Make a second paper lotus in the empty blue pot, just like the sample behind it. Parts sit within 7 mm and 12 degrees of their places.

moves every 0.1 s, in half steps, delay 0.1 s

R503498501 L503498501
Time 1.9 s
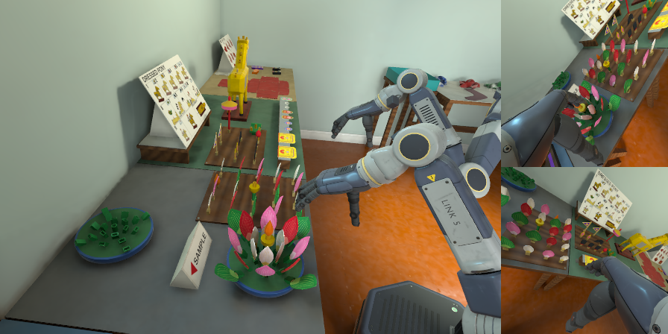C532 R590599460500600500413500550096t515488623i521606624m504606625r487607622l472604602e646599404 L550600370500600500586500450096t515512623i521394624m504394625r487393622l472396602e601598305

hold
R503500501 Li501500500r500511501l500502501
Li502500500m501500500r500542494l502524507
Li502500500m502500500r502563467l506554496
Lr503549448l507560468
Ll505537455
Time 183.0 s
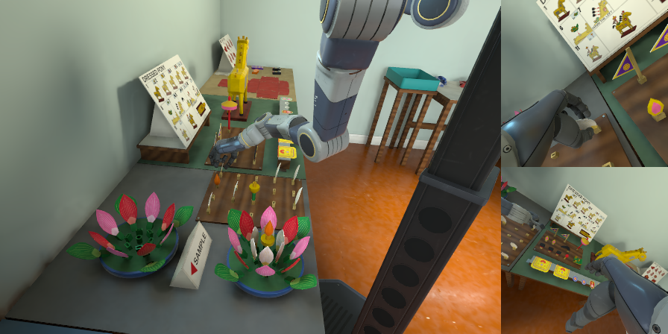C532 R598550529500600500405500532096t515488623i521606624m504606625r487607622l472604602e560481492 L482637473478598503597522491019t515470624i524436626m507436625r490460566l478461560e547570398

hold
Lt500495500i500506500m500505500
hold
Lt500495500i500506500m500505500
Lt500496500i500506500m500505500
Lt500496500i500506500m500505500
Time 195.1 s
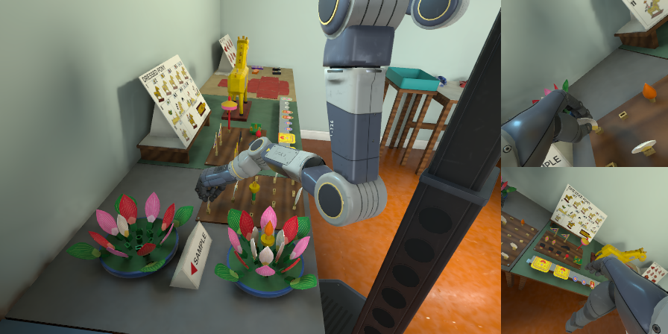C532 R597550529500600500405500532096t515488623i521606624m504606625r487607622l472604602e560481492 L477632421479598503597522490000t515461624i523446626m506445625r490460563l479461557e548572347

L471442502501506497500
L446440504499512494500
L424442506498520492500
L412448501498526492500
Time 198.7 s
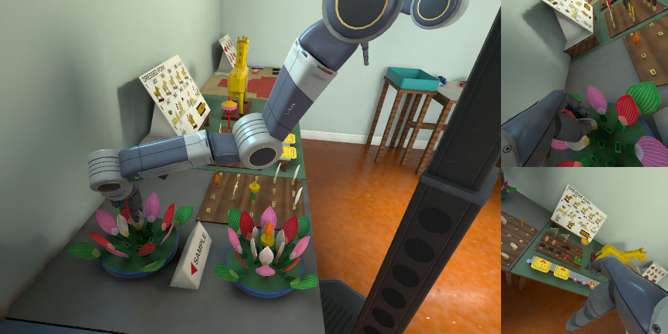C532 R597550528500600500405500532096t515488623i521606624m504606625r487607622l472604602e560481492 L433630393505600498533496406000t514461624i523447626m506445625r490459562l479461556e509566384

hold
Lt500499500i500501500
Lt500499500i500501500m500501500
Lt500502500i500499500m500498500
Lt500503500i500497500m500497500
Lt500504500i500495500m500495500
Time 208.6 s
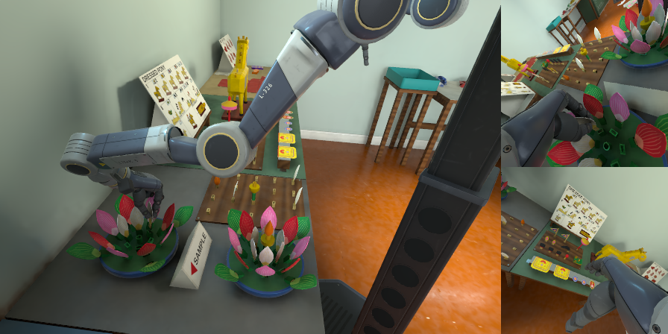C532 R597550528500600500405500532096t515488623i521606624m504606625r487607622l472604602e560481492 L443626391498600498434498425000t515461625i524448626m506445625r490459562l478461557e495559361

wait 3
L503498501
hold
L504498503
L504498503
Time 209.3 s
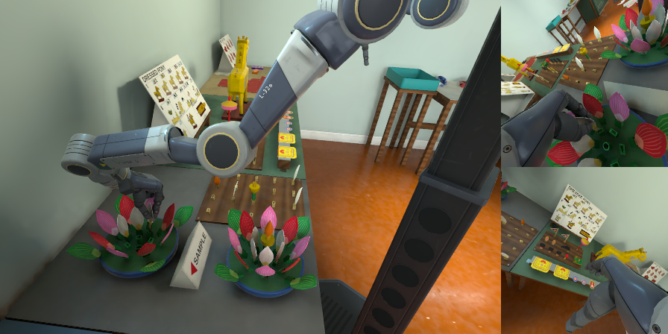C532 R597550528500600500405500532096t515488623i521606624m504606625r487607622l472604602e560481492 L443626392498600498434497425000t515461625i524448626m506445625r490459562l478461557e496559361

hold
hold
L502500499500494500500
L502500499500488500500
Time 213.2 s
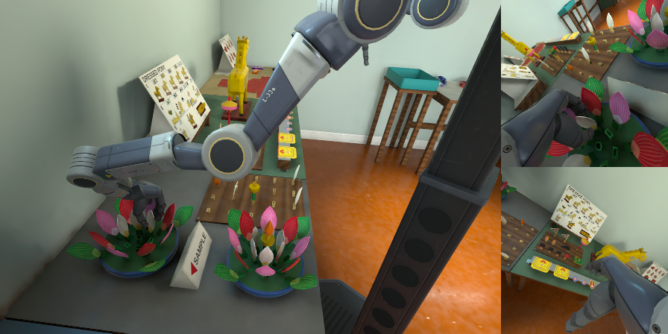C532 R597550528500600500405500532096t515488623i521606624m504606625r487607622l472604602e560481492 L442628391499600497448497414019t515470625i524436625m506436625r490460566l479461559e498561361

L506442508
L508436514502496499500
L505442536502488499500
L505454565502476499500
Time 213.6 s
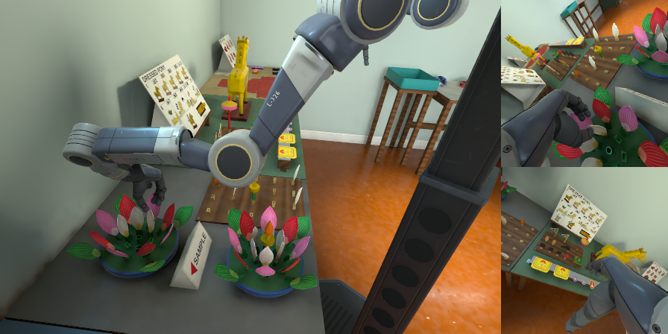C532 R597550528500600500405500532096t515488623i521606624m504606625r487607622l472604602e560481492 L443615397500600497454497411019t515470625i524436625m506436625r490460566l479461559e501562359

L506470592504466498500
L507482607504460498500
L509492615504456500500
L512498616504452500500
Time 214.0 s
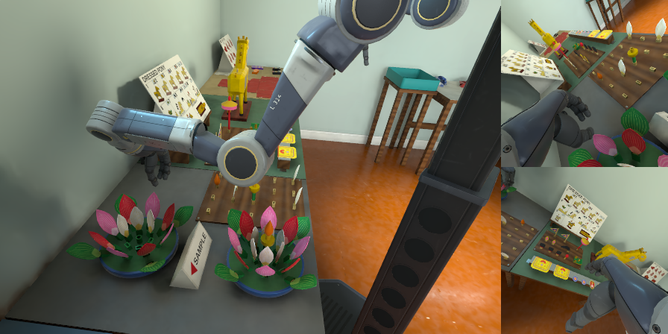C532 R597550529500600500405500532096t515488623i521606624m504606625r487607622l472604602e560481492 L444612418501600499479500402019t515470625i524436625m506436625r490460566l479461559e505566366

L515502614506452499500
L522502613507452501500
L529502614506450503500
L537504612506448503500
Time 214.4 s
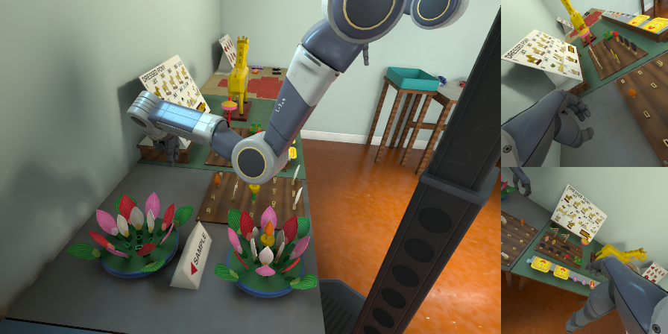C532 R597550528500600500405500532096t515488623i521606624m504606625r487607622l472604602e560481492 L449613444501600504516503401019t515470625i524436625m506436625r490460566l479461559e513570373

L547504606506446503500
L558504601506446503500
L571504591507446505500
L581504579507448505500
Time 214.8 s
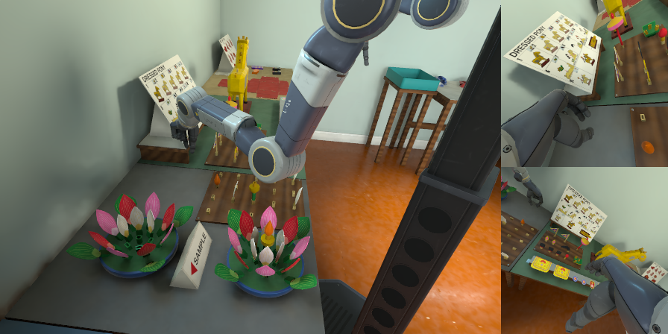C532 R597550529500600500405500532096t515488623i521606624m504606625r487607622l472604602e560481492 L463614469496600508558509419019t515470625i524436625m506436625r490460566l479461559e522572378

L592504567506450506500
L602504552506452506500
L609504539506454506500
L613504526506456506500
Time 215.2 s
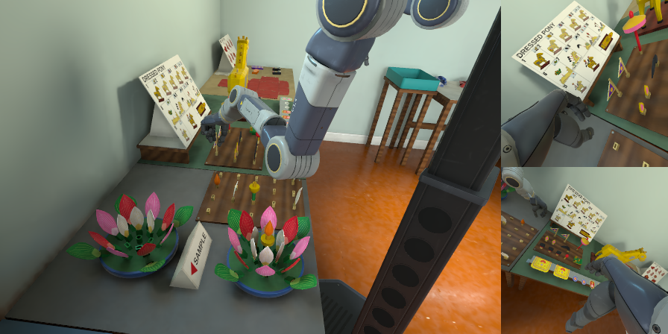C532 R598550529500600500405500532096t515488623i521606624m504606625r487607622l472604602e560481492 L483615479489599508579513441019t515470625i524436625m506436625r490460566l479461559e529574382

L616504513506460506500
L616504502503464505500e506496528
L616504493503468505500e504494534
L616506484503472505500
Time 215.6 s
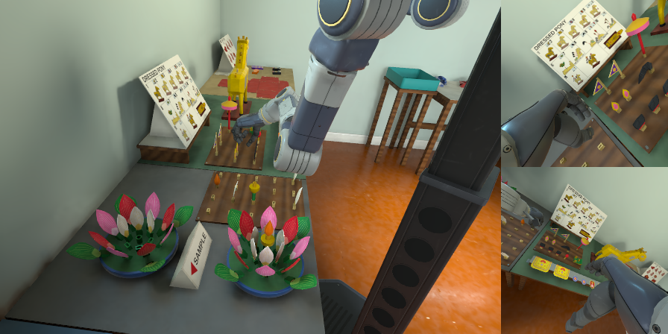C532 R598550529500600500405500532096t515488623i521606624m504606625r487607622l472604602e560481492 L512616480481598508592520467019t515470625i524436625m506436625r490460566l479461559e531573388

L617504477502476504500
L616504470500478504500
L613506465500478504500
L612510459499480503500
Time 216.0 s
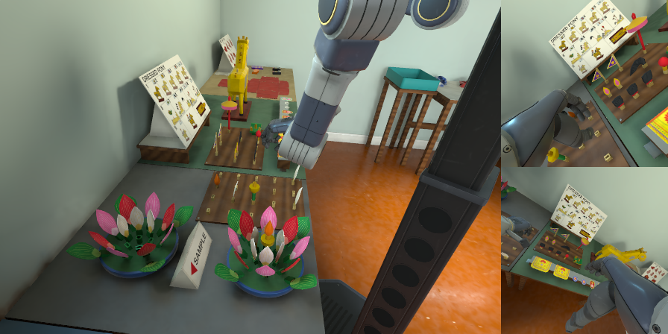C532 R598550529500600500405500532096t515488623i521606624m504606625r487607622l472604602e560481492 L537617473476597506595525483019t515470625i524436625m506436625r490460566l479461559e537571395

L600516458499484503500
L580530462498488501500
L553544472499492498500
L521552484499496494500
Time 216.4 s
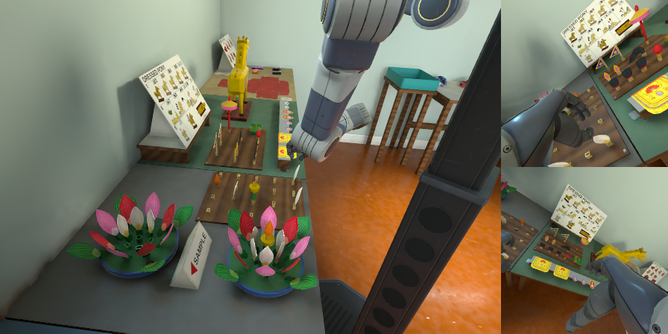C532 R598550529500600500405500532096t515488623i521606624m504606625r487607622l472604602e559481492 L551623467474596504596527490019t515470625i524436625m506436625r490460566l479461559e545570400

L497554495498498492500
L490550498498500492500
L491538500
L495524498
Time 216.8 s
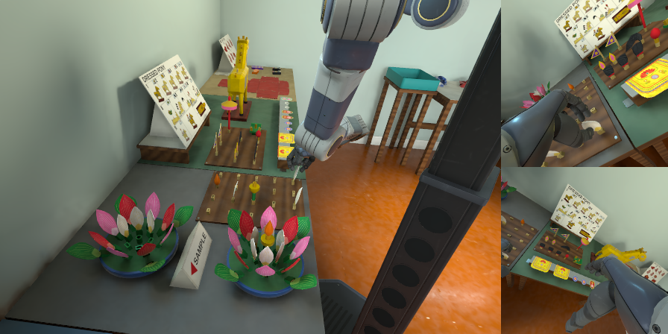C532 R597550529500600500405500532096t515488623i521606624m504606625r487607622l472604602e559481492 L550634466478597502597522491019t515470625i524436625m506436625r490460566l479461559e546569400

L498510496
hold
L499500498
hold
hold
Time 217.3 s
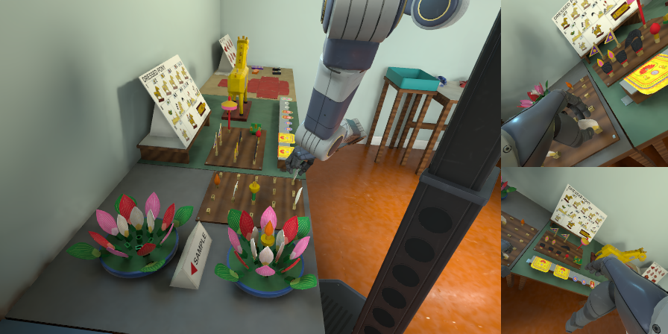C532 R598550529500600500405500532096t515488623i521606624m504606625r487607622l472604602e559481492 L550636466478598502597522491019t515470625i524436625m506436625r490460566l479461559e546569400

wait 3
L498498496
hold
hold
L501500497
hold
Lt500496500i500503500m500503500
Lt500495500i500504500m500504500
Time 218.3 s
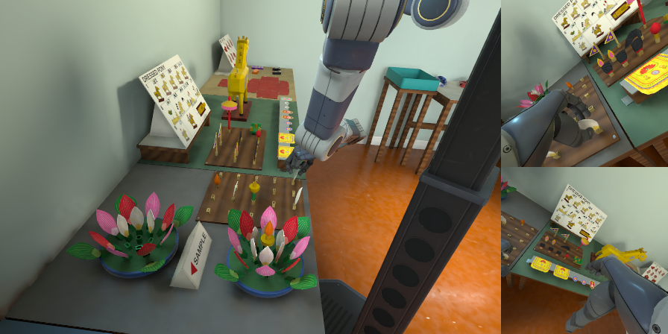C532 R598550529500600500405500532096t515488623i521606624m504606625r487607622l472604602e559481492 L550636466478598502597522491017t515469625i524437625m506437625r490460566l479461559e546569400

Lt500495500i500504500m500504500
Lt500495500i500505500m500504500
Lt500495500i500505500m500504500
Lt500495500i500505500m500504500
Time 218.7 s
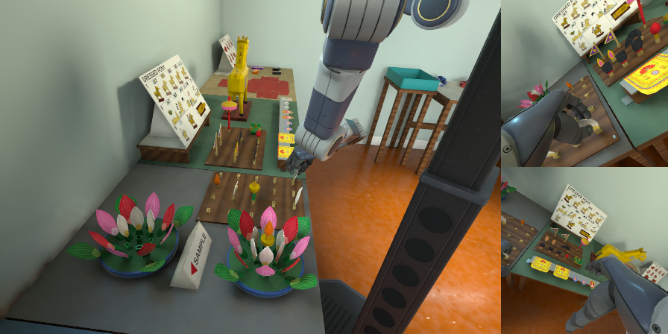C532 R598550529500600500405500532096t515488623i521606624m504606625r487607622l472604602e559481492 L550636466478598502597522491007t515463625i524442625m506442625r490460566l479461559e546569400

Lt500495500i500505500m500504500
Lt500499499i500505500m500504500
Lt500499499i500500499m500505500
Lt500494498i499502499m500501499
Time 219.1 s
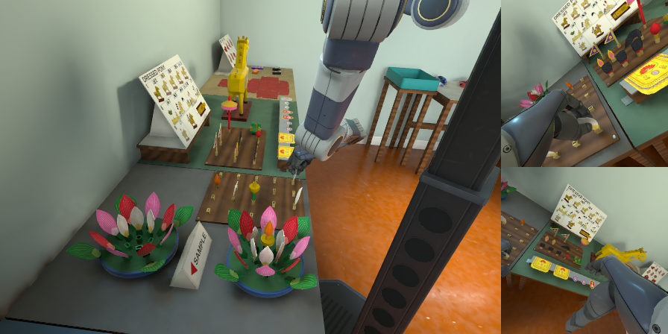C532 R598550529500600500405500532096t515488623i521606624m504606625r487607622l472604602e559481492 L550636466478598502597522491000t515462625i524446626m506446625r490460566l479461559e546569400

Lm500499499r500499498l500500499
Ll500500498
Lm500501499r500500497
hold
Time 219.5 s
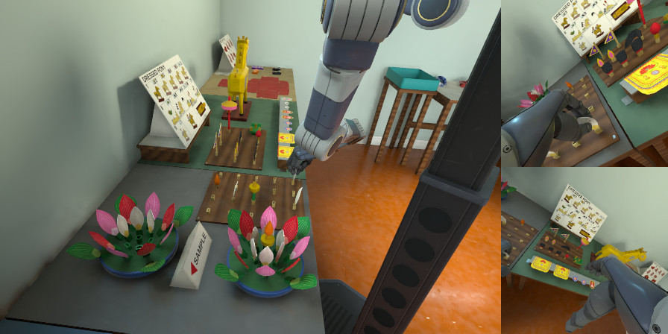C532 R598550529500600500405500532096t515488623i521606624m504606625r487607622l472604602e559481492 L550636466478598502597522491000t515460624i524445626m506445625r491459564l479461558e546569400

L501498497
L501494497
L501486497
L498472496
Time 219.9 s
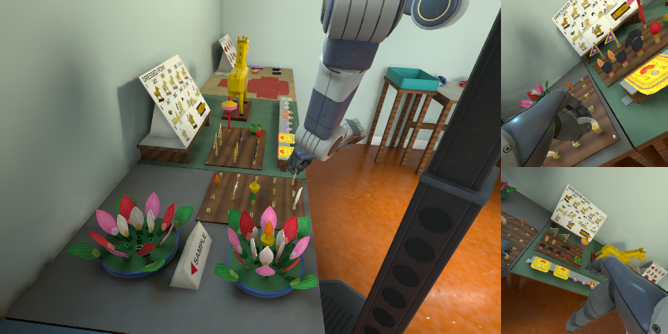C532 R598550529500600500405500532096t515488623i521606624m504606625r487607622l472604602e559481492 L550634466478598503597522491000t515460624i524446626m507445625r491460563l479461557e545570400

L494458494
L482446483502496499500
L463442470501492497500
L441448452499488498500t501496499r499499499l500499499
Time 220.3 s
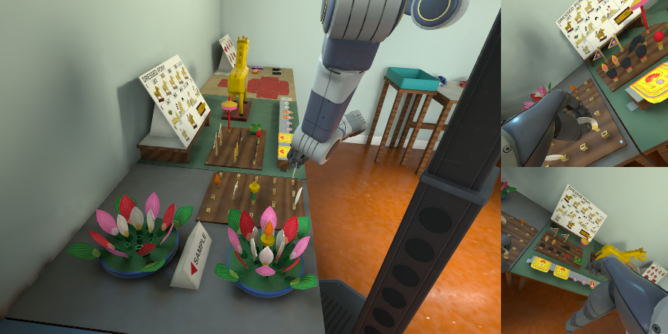C532 R598550529500600500405500532096t515488623i521606624m504606625r487607622l472604602e559481492 L547625464479598503597521492000t515459624i524446626m507445625r491460563l479461557e542572394

L422454439498484496500
L414456432500482496500
L413456431501482497500
L413460431501482497500
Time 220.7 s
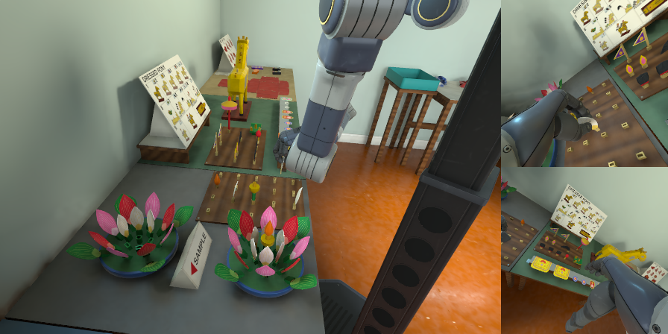C532 R597550529500600500405500532096t515488623i521606624m504606625r487607622l472604602e560481492 L530615451483598500598517504000t515460625i524446626m507445625r490459562l478460556e539576377

L413462431501480497500
L412470431501480497500
L411480430501480497500
L410486428500480496500
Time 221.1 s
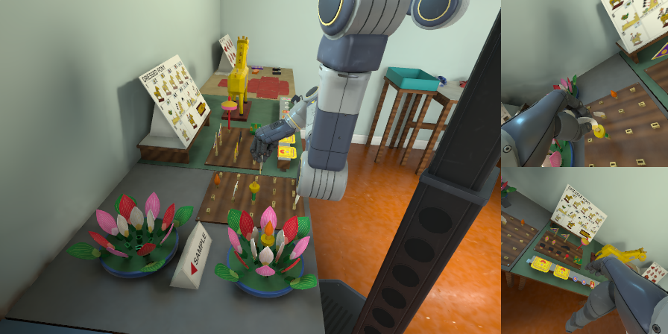C532 R598550529500600500405500532096t515488623i521606624m504606625r487607622l472604602e560481492 L511607436486599498597514518000t515460625i524446626m507445625r490459562l478460556e543576363

L409490426500480496500
L409490426501480497500
L408490429503480496500
L408490429503478496500
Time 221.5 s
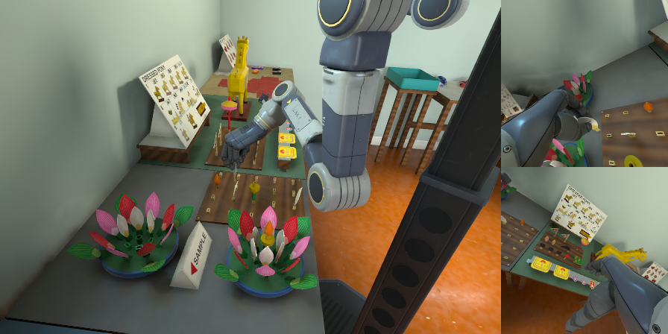C532 R597550529500600500405500532096t515488623i521606624m504606625r487607622l472604602e560481492 L488605418491600497593509535000t515460625i524446626m507445625r490459562l478460556e548575358

L408490429503478496500
L408490429503480496500
L408490429503478496500
L408492429503478496500
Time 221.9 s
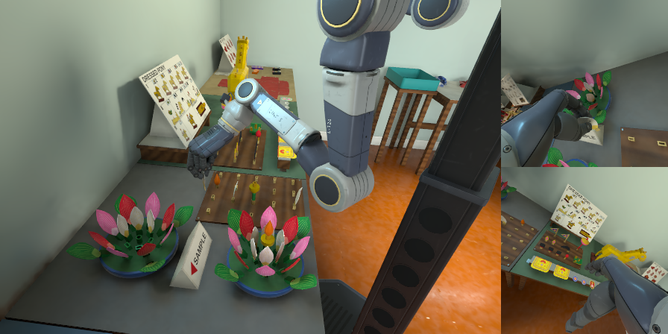C532 R597550529500600500405500532096t515488623i521606624m504606625r487607622l472604602e560481492 L468603403495600498586505550000t515460625i524446626m507445625r490459562l478460556e548576364

L408496429503478496500
L407506432504478498500
L408514433504478498500
L411526434503478496500
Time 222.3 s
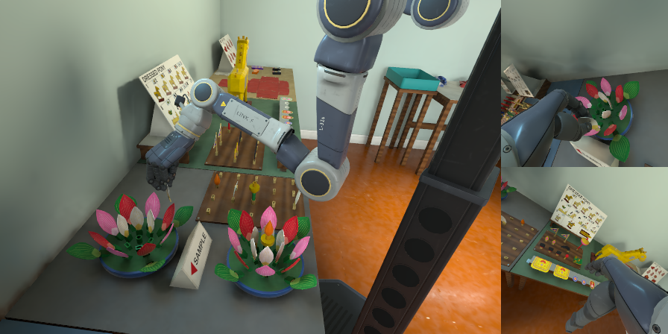C532 R597550529500600500405500532096t515488623i521606624m504606625r487607622l472604602e560481492 L449604389499600500578501562000t515460625i524446626m507445625r490459562l478460556e538576375

L413536438503480496500
L424548447502482499500
L442558458502486499500
L465560476500490500500
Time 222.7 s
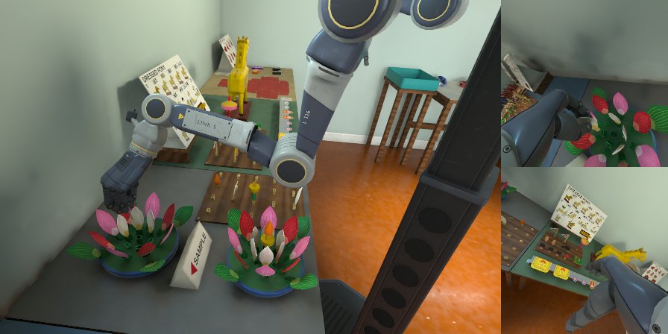C532 R597550529500600500405500532096t515488623i521606624m504606625r487607622l472604602e560481492 L430614376502600502567497574000t515460625i524446626m507445625r490459562l478460556e525573381

L485556490501496502500
L499540498
L503520501
L501508502
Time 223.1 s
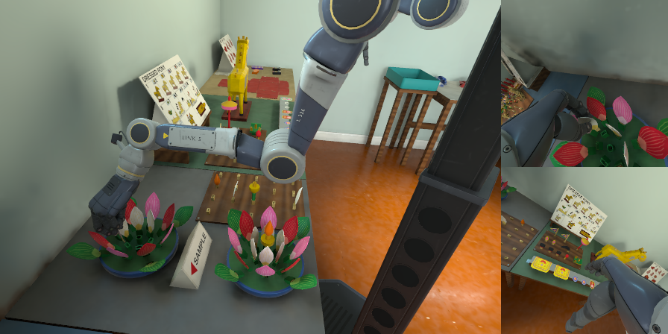C532 R597550528500600500405500532096t515488623i521606624m504606625r487607622l472604602e560481492 L428623374502600503566497575000t515460625i524446626m507445625r490459562l478460556e524573381

hold
hold
hold
hold
hold
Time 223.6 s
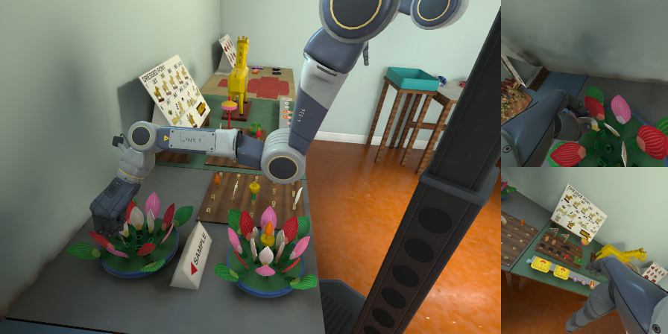C532 R597550528500600500405500532096t515488623i521606624m504606625r487607622l472604602e560481492 L428624375501600503566497575000t515460625i524446626m507445625r490459562l478460556e524573381

L504498500
hold
hold
hold
L505504502501494502500
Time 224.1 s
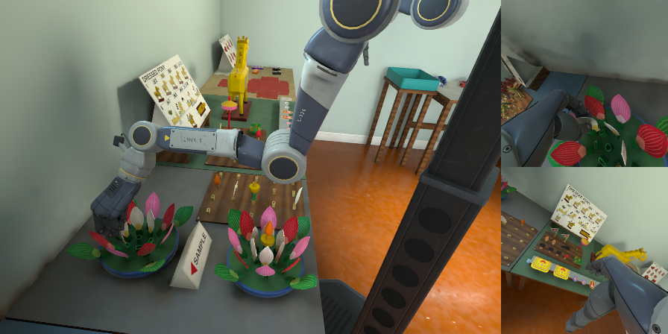C532 R597550528500600500405500532096t515488623i521606624m504606625r487607622l472604602e560481492 L428624375501600503566497575000t515460625i524446626m507445625r490459562l478460556e524573381

L509508504500488504500
L508508502500492504500
L504508503
L504510503
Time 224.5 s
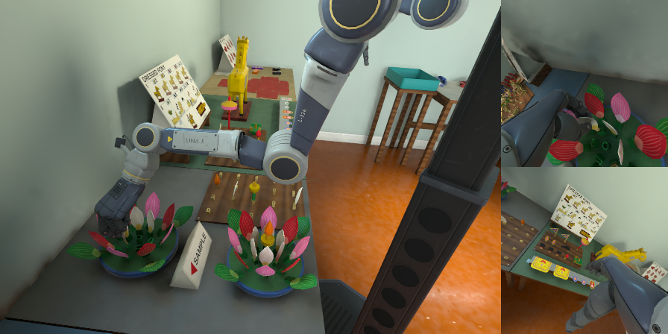C532 R597550529500600500405500532096t515488623i521606624m504606625r487607622l472604602e560481492 L429626376499600503562499578000t515460625i524446626m507445625r490459562l478460556e525573381

L504510503
L503512501
L503514501
L503512501
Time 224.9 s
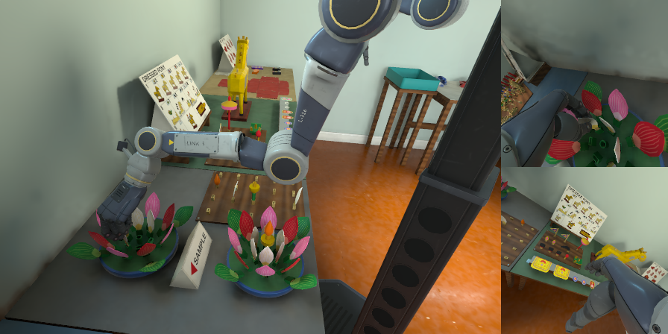C532 R597550529500600500405500532096t515488623i521606624m504606625r487607622l472604602e560481492 L430629376499600503562498578000t515460625i524446626m507445625r490459562l478460556e525573381

L502510499
hold
L502500499
hold
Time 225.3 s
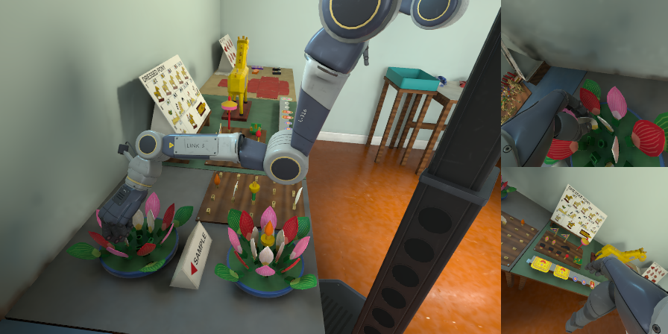C532 R597550528500600500405500532096t515488623i521606624m504606625r487607622l472604602e560481492 L430630376499600503562499578000t515459625i524446626m507445625r490459562l478460556e525573381

hold
Lt500497499
Lt500499500i500501500m500501500
Lt500501500i500499500m500499500
Lt500502500i500498500m500498500
Lt500503500i500496500m500496500
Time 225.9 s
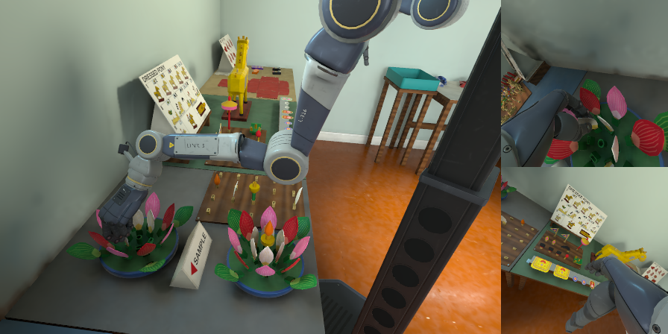C532 R597550529500600500405500532096t515488623i521606624m504606625r487607622l472604602e560481492 L430630377499600503562498578002t515461625i524445626m507444625r490459562l478460556e525573381

Lt500504500i500495500m500495500
Lt500509500i500492500m500493500r500500502l500500501
Li500494500m500496500l500500502
Lr500500502
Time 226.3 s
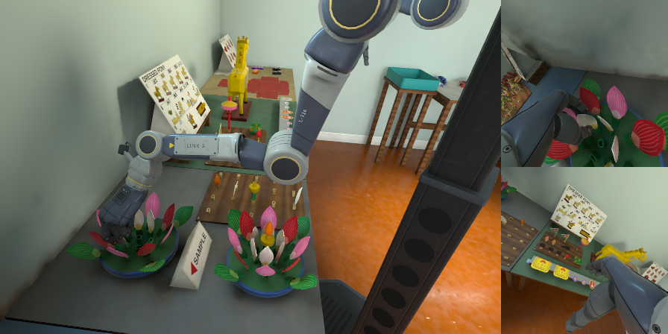C532 R597550528500600500405500532096t515488623i521606624m504606625r487607622l472604602e560481492 L430630376499600503562498578018t515469625i524436626m507437625r490459564l478460558e525573381

Lr500500502
Ll500501501
L501490497
L501478497r500501501
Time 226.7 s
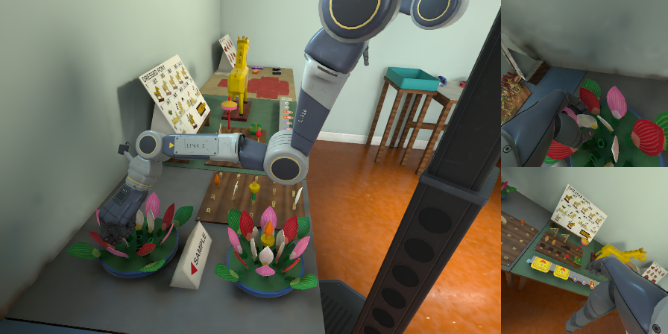C532 R597550529500600500405500532096t515488623i521606624m504606625r487607622l472604602e560481492 L430629376499600503562499578019t515470625i524436626m507437625r490459565l478461559e525573381

L500462496l501500501
L499448498
L502442512500502500500
L510446531500504500500
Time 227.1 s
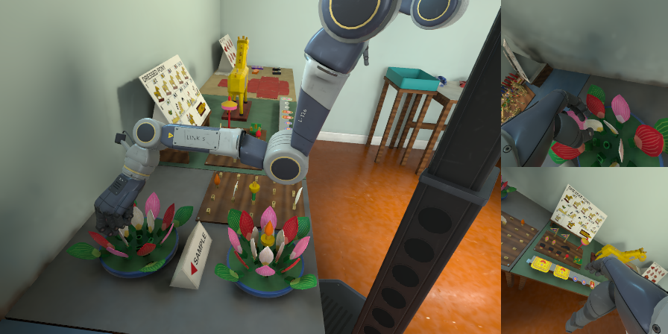C532 R597550528500600500405500532096t515488623i521606624m504606625r487607622l472604602e560481492 L430619377499600503563499578019t515470625i524436626m507437625r490460566l479461560e525573381

L524462562498510501500
L536482589496514502500
L545496603495516503500
L553500603495518503500
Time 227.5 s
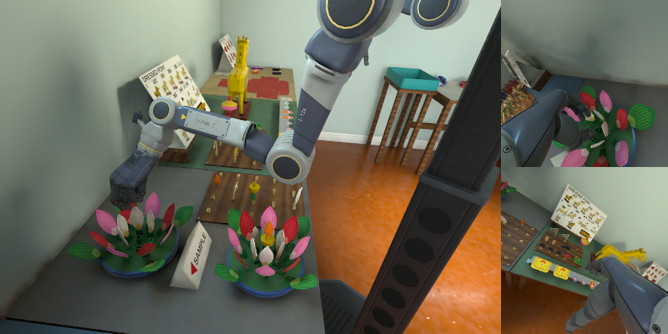C532 R597550529500600500405500532096t515488623i521606624m504606625r487607622l472604602e560481492 L436614395497600501570502572019t515470625i524436626m507437625r490460566l479461560e529574382

L561502601497518504500
L568502598497520504500
L576502591497520504500
L582502586497518504500
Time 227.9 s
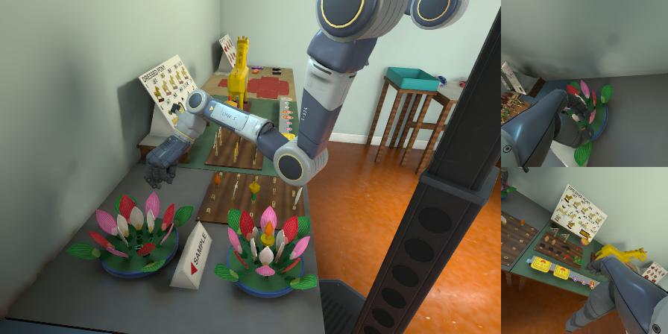C532 R597550529500600500405500532096t515488623i521606624m504606625r487607622l472604602e560481492 L451615417494600498579506561019t515470625i524436626m507437625r490460566l479461560e534575381

L590502579497520504500
L593502573497520504500
L598502566497520504500
L603502558497522504500
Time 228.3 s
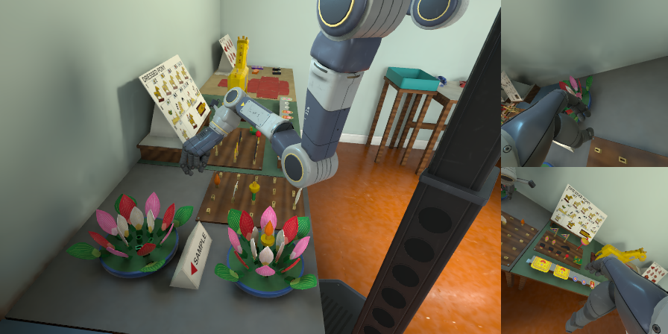C532 R597550529500600500405500532096t515488623i521606624m504606625r487607622l472604602e560481492 L471615433490599497587511548019t515470625i524436626m507437625r490460566l479461560e538575378

L607504547497522504500
L611504538497522504500
L615502529497522504500
L617504519497522504500
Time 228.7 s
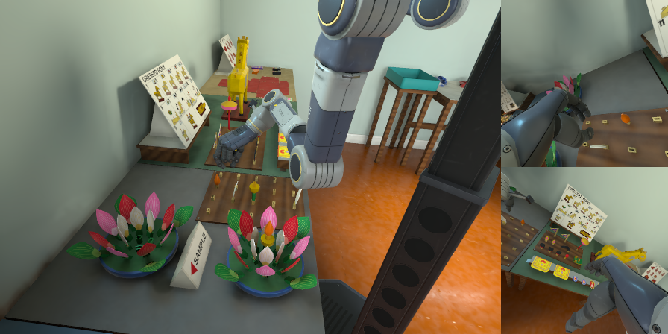C532 R598550529500600500405500532096t515488623i521606624m504606625r487607622l472604602e560481492 L496616443485599497594515532019t515470625i524436626m507437625r490460566l479461560e540576375

L618504510498522505500
L619504498498524505500
L618504487498524505500
L617504477498524505500
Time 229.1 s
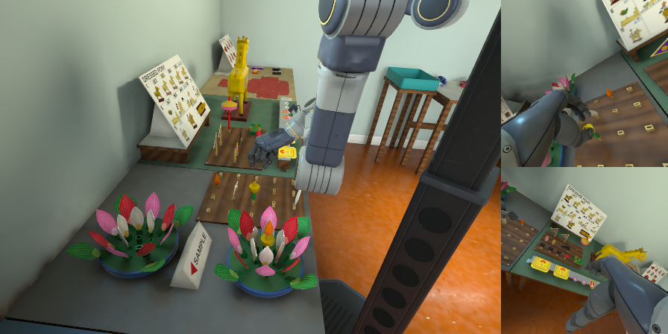C532 R598550529500600500405500532096t515488623i521606624m504606625r487607622l472604602e560481492 L525617443479598499597521512019t515470625i524436626m507437625r490460566l479461560e541576372

L612506463498526505500
L604510454498526505500
L586524452498524505500
L564538459499518503500
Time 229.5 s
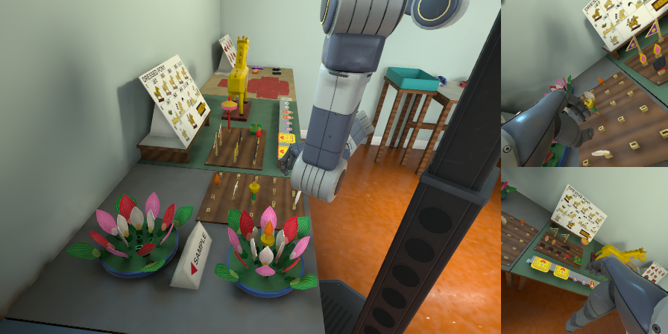C532 R598550529500600500405500532096t515488623i521606624m504606625r487607622l472604602e560481492 L546621433474597502596526494019t515470625i524436626m507437625r490460566l479461560e540576368

L532550474499510498500
L503556489499504494500
L491554496499502494500
L488544499499500494500
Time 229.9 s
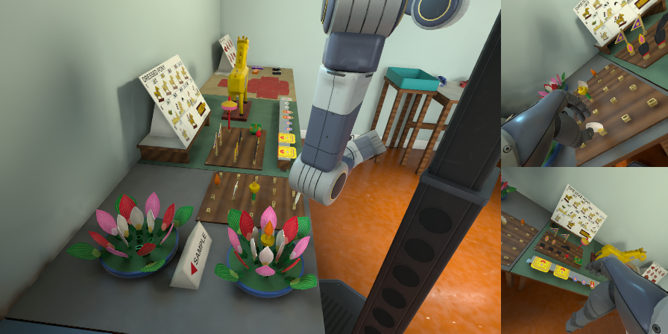C532 R597550529500600500405500532096t515488623i521606624m504606625r487607622l472604602e559481492 L547633431477597503597523490019t515470625i524436626m507437625r490460566l479461560e539576366

L493530499
L496516497
L499506498
hold
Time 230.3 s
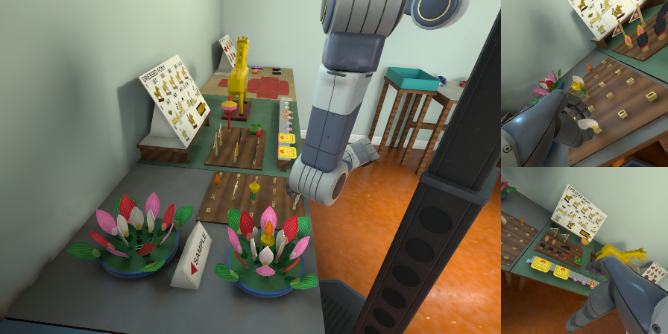C532 R598550529500600500405500532096t515488623i521606624m504606625r487607622l472604602e560481492 L547636431478598502597522491019t515470625i524436626m507437625r490460566l479461560e539576366

hold
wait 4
L498500496
hold
hold
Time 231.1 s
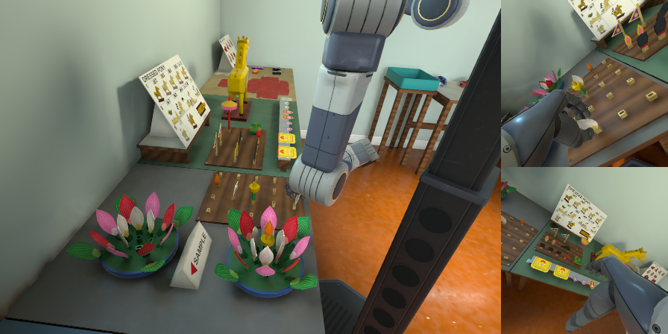C532 R598550529500600500405500532096t515488623i521606624m504606625r487607622l472604602e560481492 L546636431478598502597522491019t515470625i524436626m507437625r490460566l479461560e539576366

hold
Lt500494500i500506500m500504501
hold
Lt500494500i500507500m500505500
Lt500494499i500507499m500506499
Lt500495500i500507500m500506500
